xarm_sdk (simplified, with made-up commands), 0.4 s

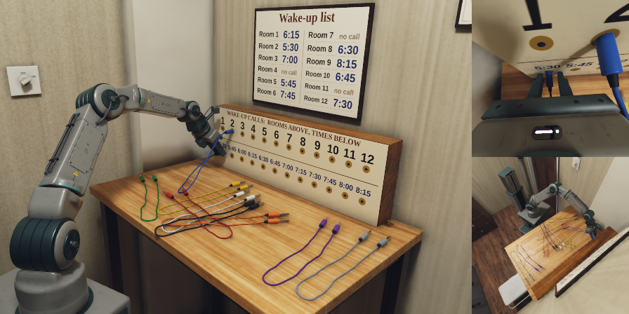R 805 21 67, 60 -20 -77, -31 -95 1, 29. Camera -377 -720 497, 83 47 -31, 50 -87 2
arm.set_servo_cartesian([804.6, 20.8, 66.8, 179.5, -39.5, -17.6])
arm.set_gripper_position(222)

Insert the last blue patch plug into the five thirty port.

arm.set_servo_cartesian([783.4, 30.0, 86.3, 179.6, -39.4, -17.1])
